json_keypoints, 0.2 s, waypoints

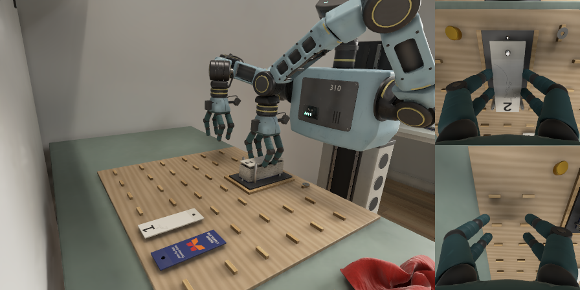R 345 -256 101, 0 0 -100, -2 100 0, 56, tips 19 -36 131, 19 36 131, -19 36 131, -19 -35 131. L 322 -36 77, 0 0 -100, 0 100 0, 44, tips 19 30 131, 19 -30 131, -19 -30 131, -19 30 131. Base. Camera 837 515 357, -51 -80 -31, -85 53 3
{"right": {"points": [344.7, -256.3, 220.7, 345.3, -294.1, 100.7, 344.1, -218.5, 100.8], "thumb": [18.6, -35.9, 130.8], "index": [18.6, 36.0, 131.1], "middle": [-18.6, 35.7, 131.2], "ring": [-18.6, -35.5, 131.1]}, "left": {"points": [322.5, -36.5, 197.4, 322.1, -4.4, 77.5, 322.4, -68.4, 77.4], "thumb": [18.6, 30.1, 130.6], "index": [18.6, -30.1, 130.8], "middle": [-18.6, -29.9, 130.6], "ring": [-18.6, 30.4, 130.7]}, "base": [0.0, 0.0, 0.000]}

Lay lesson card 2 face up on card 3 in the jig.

{"right": {"points": [344.7, -256.4, 220.8, 345.3, -294.3, 100.7, 344.1, -218.3, 100.8], "thumb": [18.6, -35.5, 130.9], "index": [18.6, 36.3, 131.1], "middle": [-18.6, 36.0, 131.2], "ring": [-18.6, -35.8, 131.2]}, "left": {"points": [322.3, -36.3, 192.9, 322.1, -4.1, 73.0, 322.3, -68.3, 72.9], "thumb": [18.6, 31.1, 130.6], "index": [18.6, -31.1, 130.8], "middle": [-18.6, -30.9, 130.6], "ring": [-18.6, 31.4, 130.7]}}
